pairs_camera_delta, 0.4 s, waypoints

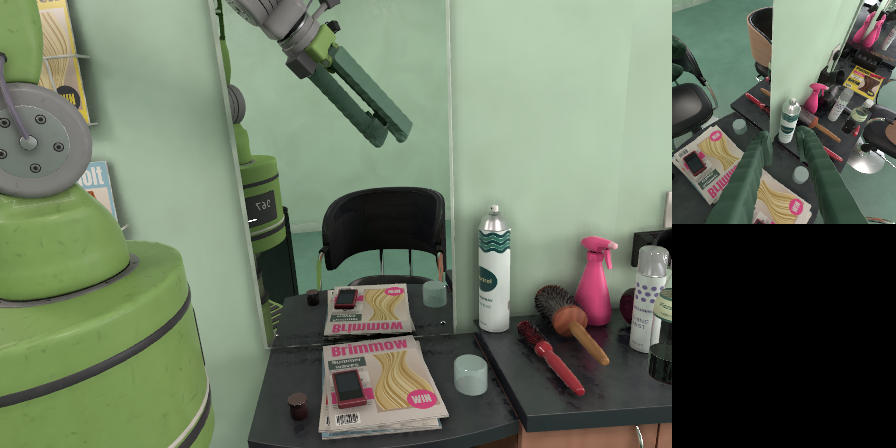R 94 -168 829, 66 53 54, 65 -3 -76, 36. Camera 567, -10 -95 -29

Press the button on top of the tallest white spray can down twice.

position x=+87 y=+37 z=+19 rotation rx=+3.8 ry=-15.3 rz=-1.4
